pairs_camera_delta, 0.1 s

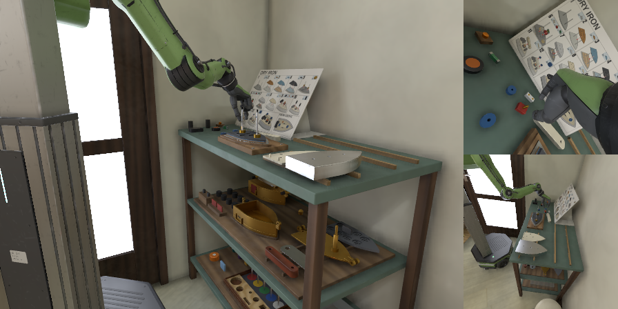R 46 -155 1252, 21 97 13, 61 -24 76, 16, tips 15 25 125, 15 68 126, 6 43 74, -10 40 66. Base. Camera 1050, -1 -97 -26

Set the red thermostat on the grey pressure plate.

position x=-2 y=+6 z=+3 rotation rx=+0.1 ry=-0.6 rz=+0.3 grip=+1 thumb thumb_x=+0 thumb_y=+0 thumb_z=+0 index index_x=+0 index_y=+0 index_z=+0 middle middle_x=+0 middle_y=+0 middle_z=+0 ring ring_x=+0 ring_y=+0 ring_z=+0 | base forward=+0 left=+0 turn_left=+0.0
